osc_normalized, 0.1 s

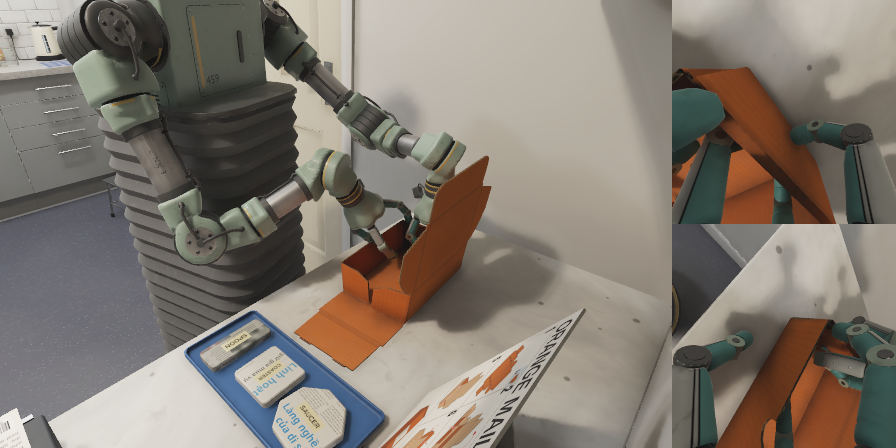R 447 90 44, 40 43 -81, 91 -12 39, 92, tips 0 -47 147, 58 33 145, -41 24 146. L 542 123 17, 1 0 -100, 25 97 0, 7, tips 0 16 130, 6 -6 128, -7 -6 129. Base. Camera 726 -673 538, -42 76 -49, 88 48 -1

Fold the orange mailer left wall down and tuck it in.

[0.000, 0.000, 0.000, 0.000, 0.000, 0.000, -0.08, 0.000, 0.000, 0.000, -0.019, -0.010, -0.006, 0.000, 0.000, 0.000, 0.000, 0.000, 0.000, 0.000, 0.000, 0.000, 1.00, 0.000, 0.000, 0.000, 0.000, 0.000, 0.000, 0.000, 0.000, 0.000, 0.000, 0.000, 0.000]
